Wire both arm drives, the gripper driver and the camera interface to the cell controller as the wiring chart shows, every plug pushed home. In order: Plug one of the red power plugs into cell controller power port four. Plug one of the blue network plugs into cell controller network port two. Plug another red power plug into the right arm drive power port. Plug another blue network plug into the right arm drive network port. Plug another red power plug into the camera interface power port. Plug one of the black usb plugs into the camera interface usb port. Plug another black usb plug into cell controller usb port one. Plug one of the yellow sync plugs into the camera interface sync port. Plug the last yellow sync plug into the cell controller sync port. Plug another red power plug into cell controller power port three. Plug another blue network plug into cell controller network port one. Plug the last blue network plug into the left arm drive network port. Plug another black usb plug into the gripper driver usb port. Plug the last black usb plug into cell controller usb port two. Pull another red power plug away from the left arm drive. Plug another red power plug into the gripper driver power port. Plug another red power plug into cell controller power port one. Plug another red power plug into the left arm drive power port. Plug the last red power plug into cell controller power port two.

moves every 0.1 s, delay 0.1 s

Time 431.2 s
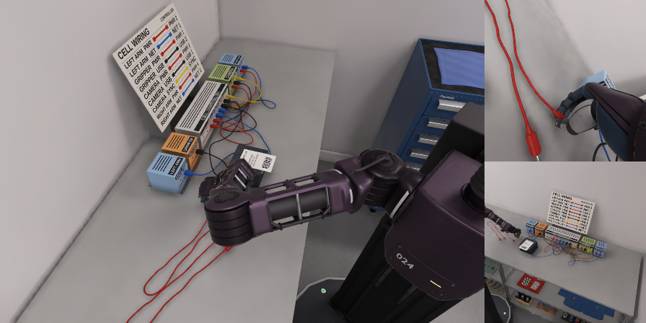C547 R474705395501598517401500511007t513530604i520549605m506550605r492535547l482535543e493629330

R506504499
hold
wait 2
Rt501507498i499497499m499497499
Rt500501500i500499500m500499500
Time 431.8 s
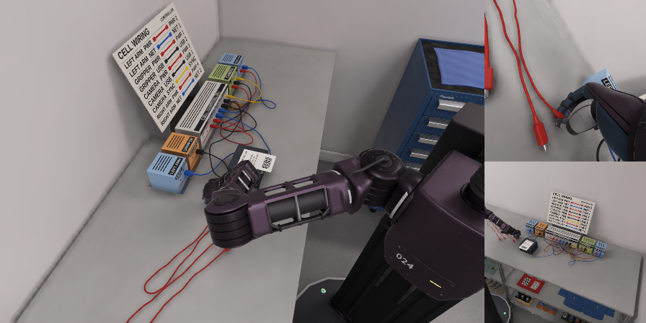C547 R476706395501598517401499510007t513529604i520549605m506550605r492535547l482535543e493630331

Rt500498500i500502500m500502500
Rt500496500i500504500m501504500
Rt500492500i500509500m500509500r500500501l500500501
Rt500492500m500507500r500498503l501498502
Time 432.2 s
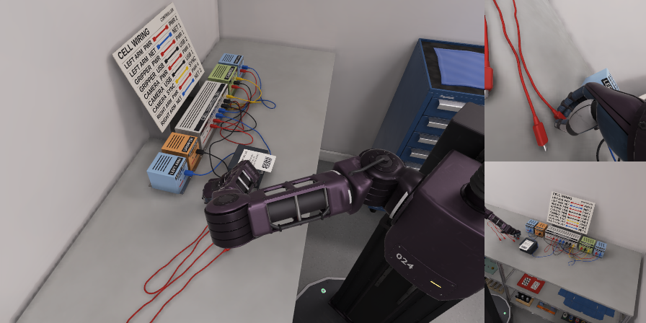C547 R476706395501598517401499510013t513526605i520552606m506552605r492535547l482535543e493630331

Rt500495500i500505500r500499505l500498504
Ri500501500r500499503l500499503
Rr500500502l500499502
Rr500500502l500500503
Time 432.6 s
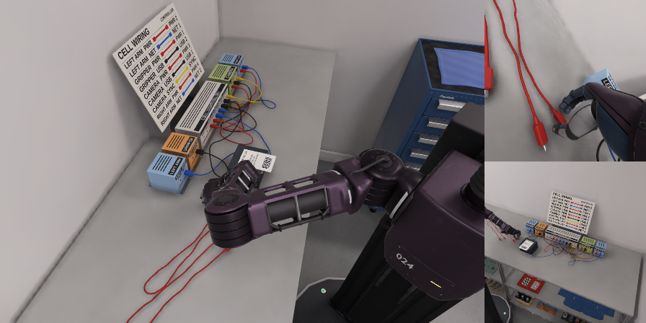C547 R476706395501598517401499510026t513520605i520559606m506558605r492534552l482533547e493630331

hold
hold
R501498499r500500502l500500501
hold
R500497499l500500501
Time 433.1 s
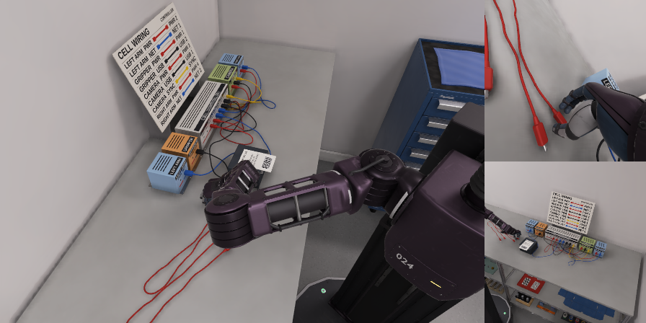C547 R476706394501598517401500510026t513520605i520559606m506558605r492534554l482533549e493630330

hold
R501499500
hold
Rr500500501
R501497499t500498500i500502500m500502500
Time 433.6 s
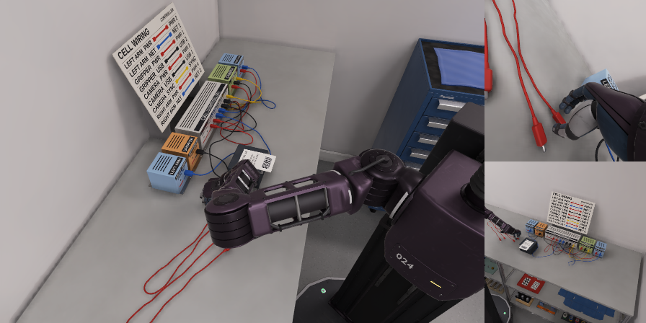C547 R476706394501598517401500510026t513520605i520559606m506558605r492534555l482533550e493630330

R501487499499501500500
R501475500498503500500
R501468500497511500500
R501470499496519501500e504464494
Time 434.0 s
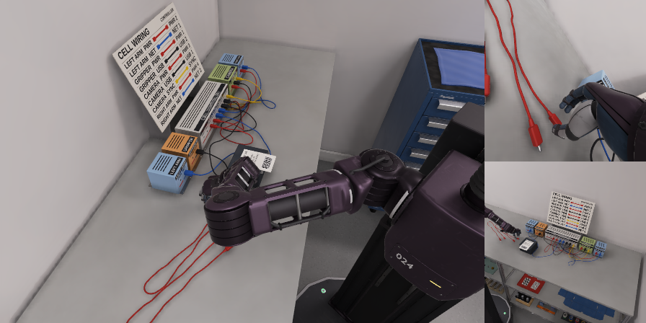C547 R476700394502599516401500513029t513518605i520560606m506560605r492534556l482533550e493623329

R501480499497525501500e505466492
R501490499497528501500
R500496499498529501500
R501498498498529501500
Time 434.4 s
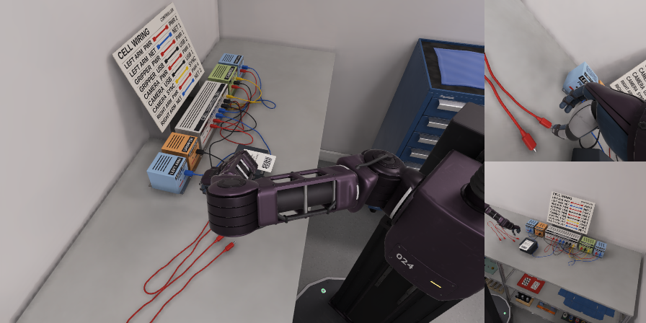C547 R476693394505599509411500546029t513518605i520560606m506560605r492534556l482533550e495611326

R501497498499529501500
R501498498499529501500
R501498498499529502500
R501498498499528502500
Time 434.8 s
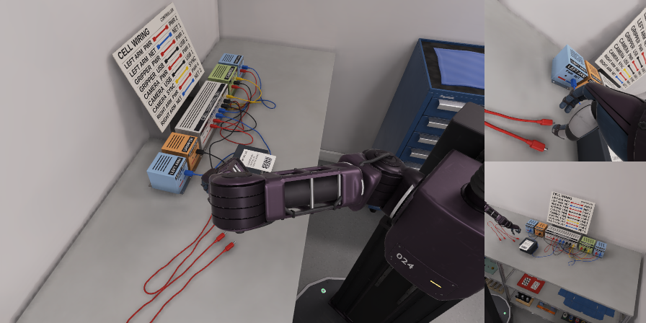C547 R476692393506600505436500577029t513518605i520560606m506560605r492534556l482533550e497604326

R501497498500528502500
R502498498500529501500
R502498498500529501500
R502498498499529502500
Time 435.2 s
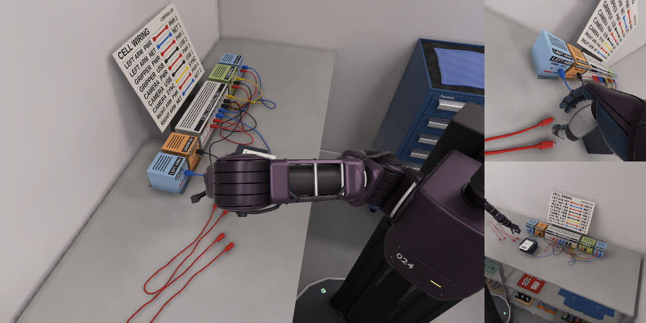C547 R476692393505600502471500596029t513518605i520560606m506560605r492534556l482533550e498596331

R502498499500528502500
R502498498500529502500
R501498498501529502500
R501498498500528502500e498502508
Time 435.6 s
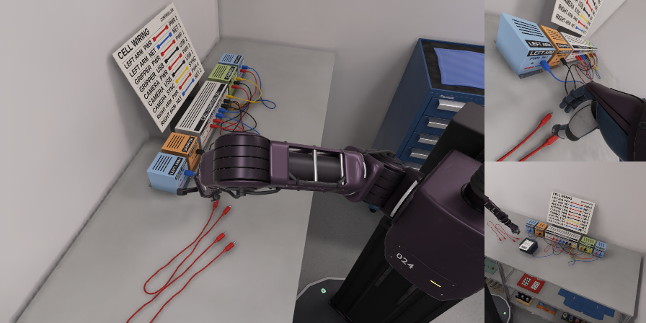C547 R476691392502600500511500599029t513518605i520560606m506560605r492534556l482533550e498593337

R502498498501528502500
R502498498501528502500
R501498498501529502500
R501498498501529502500
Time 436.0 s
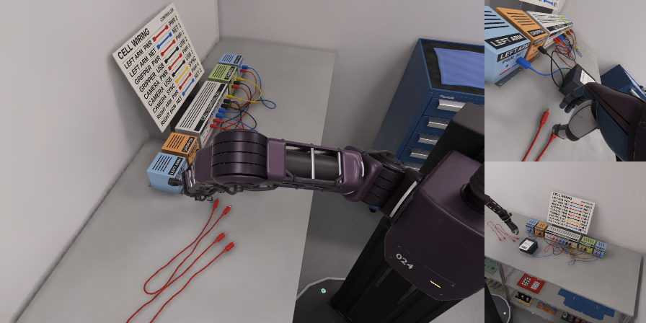C547 R476690391499600501548500588029t513518605i520560606m506560605r492534556l482533550e497596339

R501498498502529501500
R502498498502528501500
R502498498502528501500
R502498498502529502500e496507516
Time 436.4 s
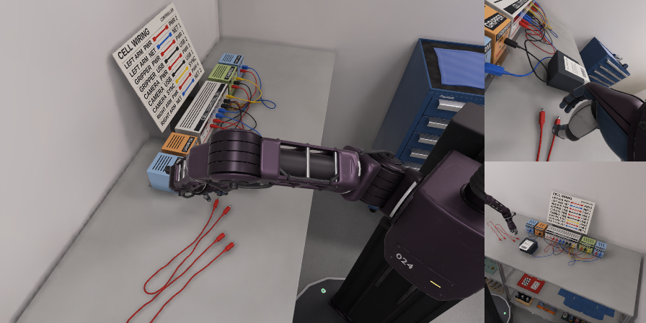C547 R476690391498600504578499562029t513518605i520560606m506560605r492534556l482533550e495599342

R501498498502529501500
R501499498502528501500
R501501498504527501500
R502505498506525501500
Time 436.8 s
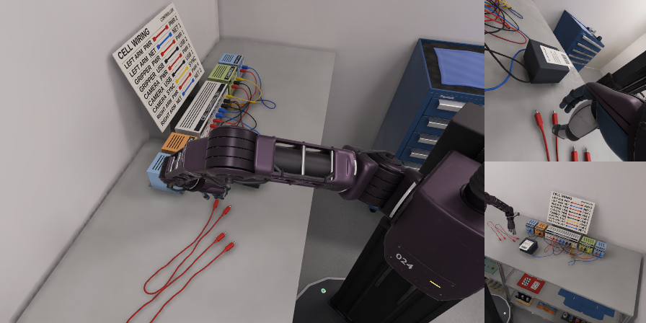C547 R476690390499600508596499527029t513518605i520560606m506560605r492534556l482533550e493602347

R501509498508519501500
R501512498508513501500
R501508498506507501500
hold
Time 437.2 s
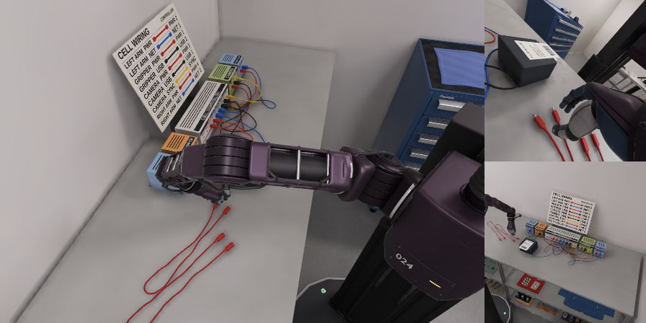C547 R477693390500598518600499502029t513518605i520560606m506560605r492534556l482533550e492608347

hold
hold
hold
R500506505
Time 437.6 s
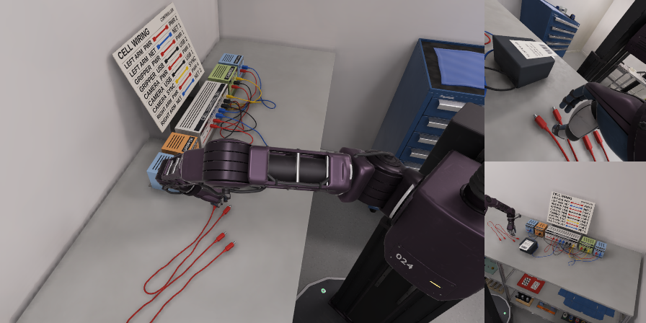C547 R477693390500598519600500501029t513518605i520560606m506560605r492534556l482533550e492608346

R500512509
R499517512500501500500
R499518511
R500518509500501501500
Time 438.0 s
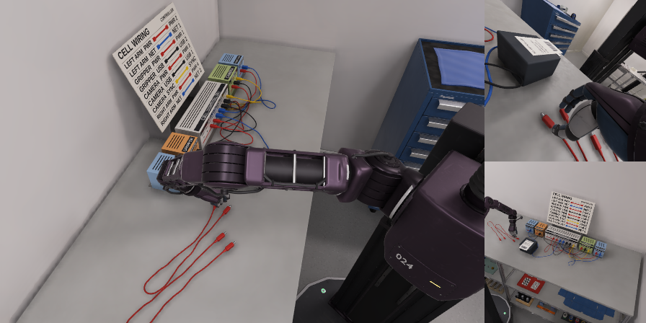C547 R476700394501598519600499500029t513518605i520560606m506560605r492534556l482533550e490614350

R501517505
R501514502
R501510500
R501506499
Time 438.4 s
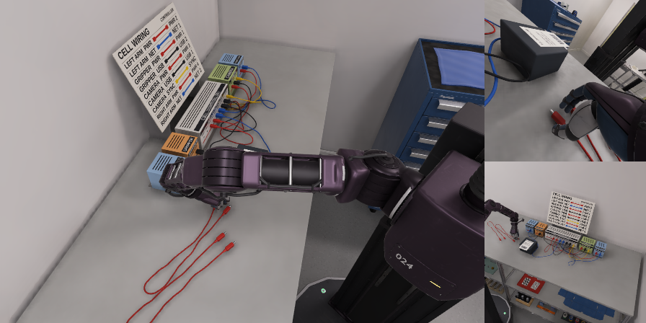C547 R476706395500598519600500500029t513518605i520560606m506560605r492534556l482533550e490619352

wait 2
R501499500
hold
R501500500t500506500i500494500m500495500
R501501500
R501502500t500506500i500494500m500495500
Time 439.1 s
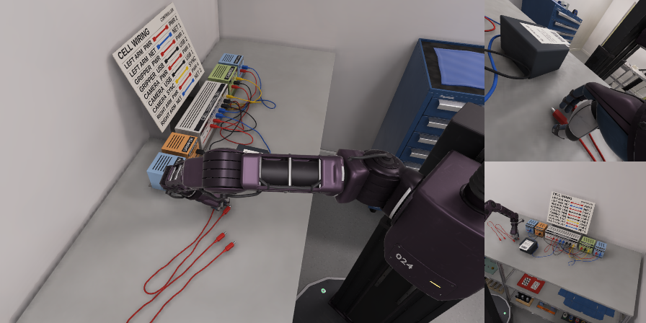C547 R476706395500598519600500500025t513521605i520558606m506558605r492534556l482533550e490620352

Rt500505500i500493500m500495500
Rt500505500i500493500m500495500
Rt500505500i500493500m500495500
Rt500501500i500494500m500495500
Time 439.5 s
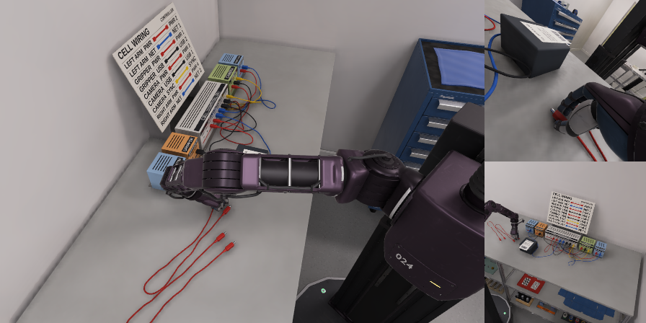C547 R475707395500598519600500500012t513526605i520551606m506552605r492534556l482533550e490620352

Ri500498499m500495500
Rm500495500
Rm500494500
Rt501506499i499496499m499499499
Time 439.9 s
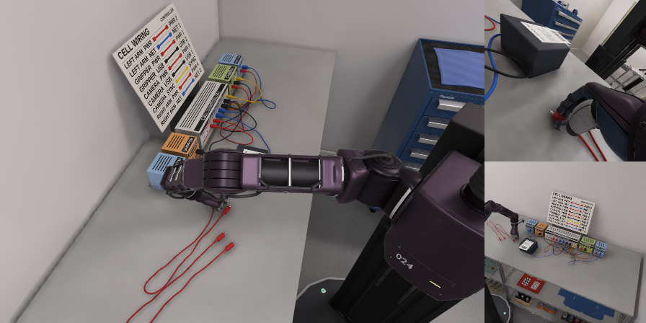C547 R475707395500598519600500500010t512525605i521549606m506547606r492534556l482533550e490620352

Rt501511497i499493499m499498498r500500499l501500499
Rt501517495i498492498m499496497r500500497l501500498
Ri498491497m499494497
Rm500493497l500500498
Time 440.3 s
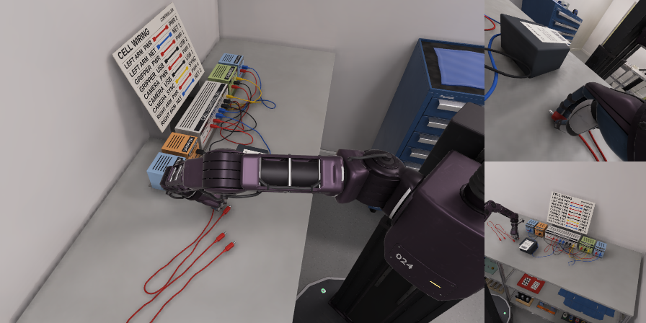C547 R475707395500598519600500500007t512527605i520547606m505547605r492534554l482533549e490620352

R501493499t502515495r499500498l500500498
R501481499499499500500r499500498
R501469504499493500500
R502463514500484500500r500500498l500501498e504469497
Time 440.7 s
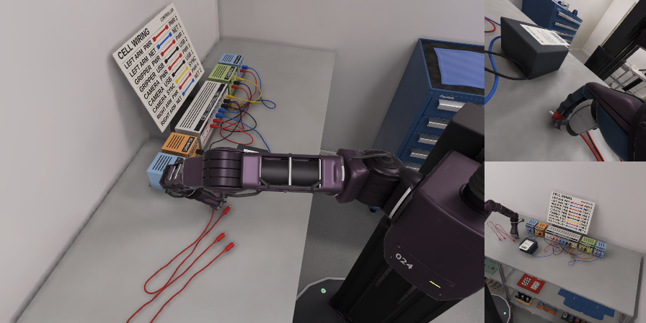C547 R475703395500598518600500501007t512527605i520547606m506547606r491534552l482533547e490615351

R501466523500477500500e505471498
R501474529500472500500e505476501
R500483531501470500500r500501498l500501498
R500488532501470500500
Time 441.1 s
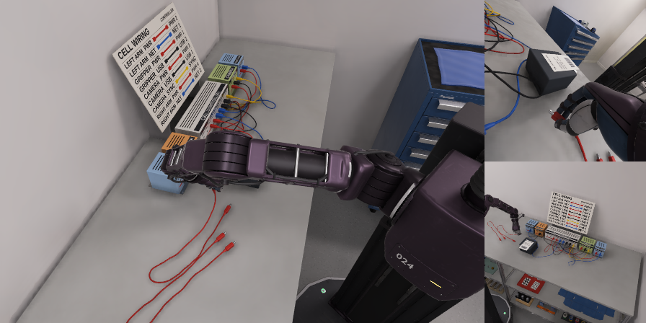C547 R475691405493598517594501533007t512527605i520547606m506547606r492534550l482534545e492604351

R500490532501470500500
R500494533500470500500
R500497533500469500500m499493496r500501499l500500499
R499500533500469500500
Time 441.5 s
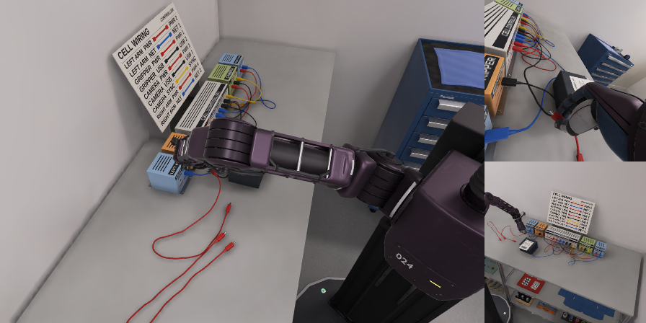C547 R474687418487598513573501568007t512527605i520547606m506547606r492535548l482535543e494600355

R498504532501470501500
R494509530501471501500
R491515524500475501500
R487520516500481500500
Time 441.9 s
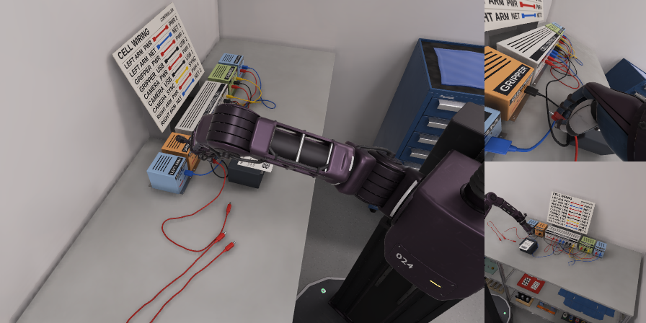C547 R472690430483598507540500592007t512527605i520547606m506547605r492536548l481535543e494601363

R488519508500489500500
R493511503501495500500
hold
hold
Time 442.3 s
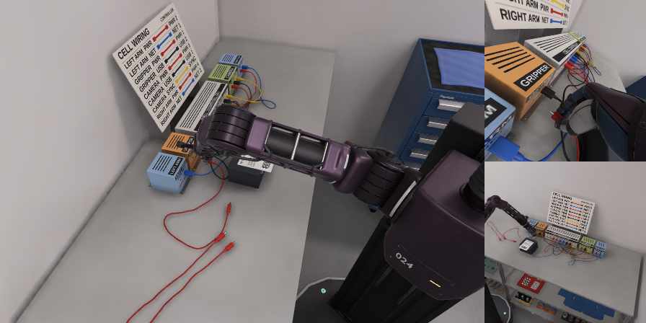C547 R468696433483598504527500596007t512527605i520547606m506547605r492536548l481535543e493605366

R502499499
hold
hold
hold
R497500501499499498500
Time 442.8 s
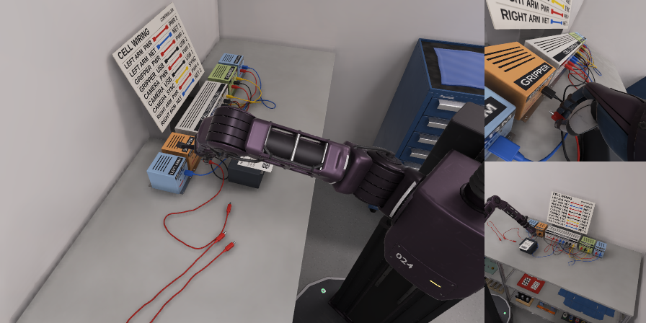C547 R468696433483598505527500596007t512527605i520547606m506547605r492536548l481535543e493605366

R493501504499499496500
R490502506498498494500
R490502506498498494500
R491501505499498495500
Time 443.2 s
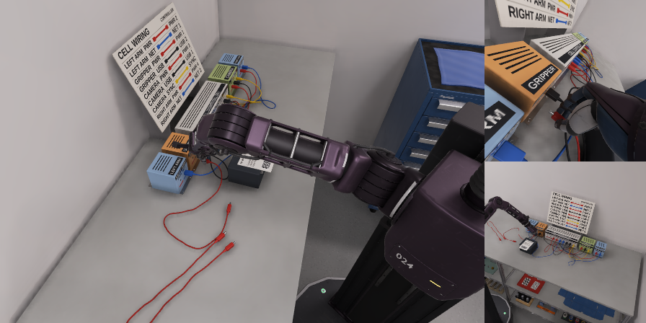C547 R464697435490599502525500597007t512527605i520547606m506547605r492536548l481535543e494607371

R492500504499499497500
R494499503
R495499502
R495500501
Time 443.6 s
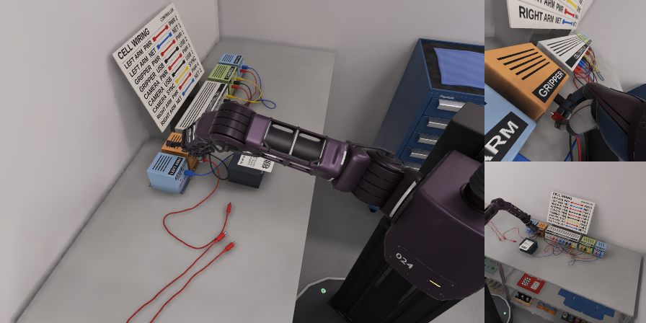C547 R461697436493600501524501597007t512527605i520547606m506547605r492536548l481535543e494609374

R495500501
R496499501
R497499501
R497499500
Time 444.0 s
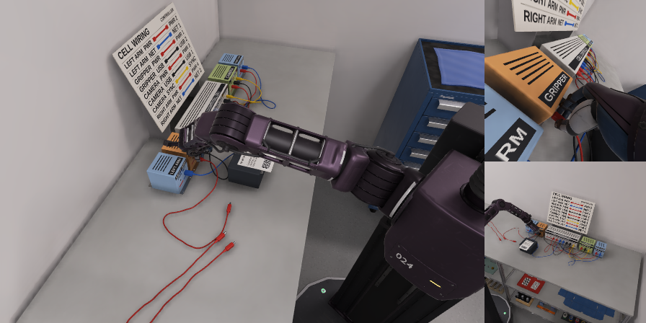C547 R460697437493600501524501597007t512527605i520547606m506547605r492536548l481535543e494610375

hold
R498499499
hold
hold
hold
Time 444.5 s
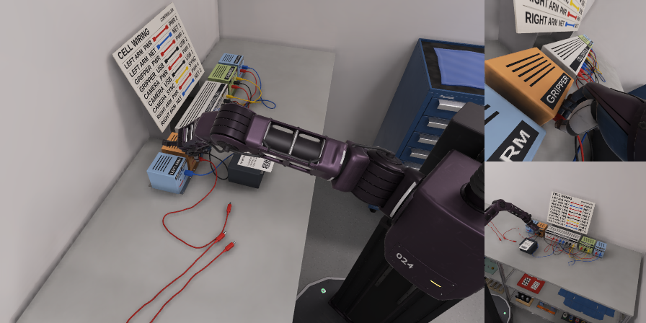C547 R459697437493600501524501597007t512527605i520547606m506547605r492536548l481535543e494611375

Rt504522492i498488495m499491496
Rt505527488i497486493m498488494
R497500499
R495500499t504528488i496485494m499487494r500501499
R495500499i496485494m501488494
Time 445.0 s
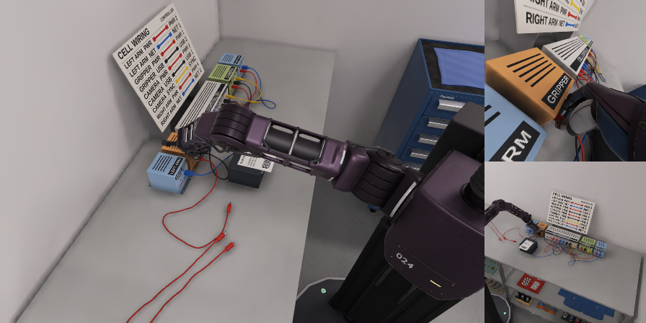C547 R459697437493600501524500597006t511528605i521546605m504547605r492536547l481535543e494612375

R493500500
R491500499
R491500499t507527488i497485493m497487493
R490501498
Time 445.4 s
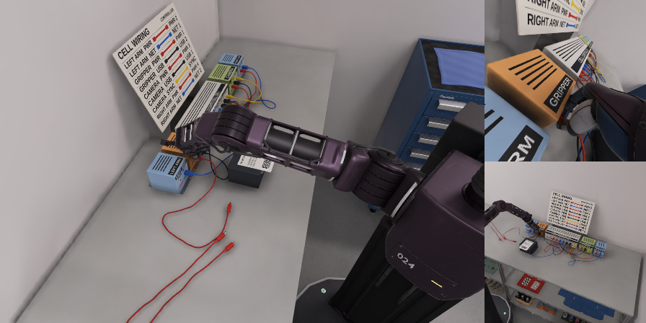C547 R458697438494600501524500597006t508528604i518546606m507547605r492536547l481535542e494613376

R490501498
R490501498t510527488m496486493
hold
Rt512528488i500485493
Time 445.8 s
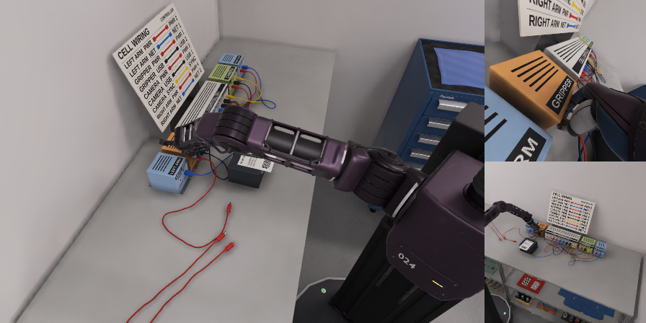C547 R457697438494600501525500597006t507528604i517546605m508547605r492536547l481535542e494614377

Rt508528488i500486494m496488494
hold
R492501498
R493501499
R493500500m500487493
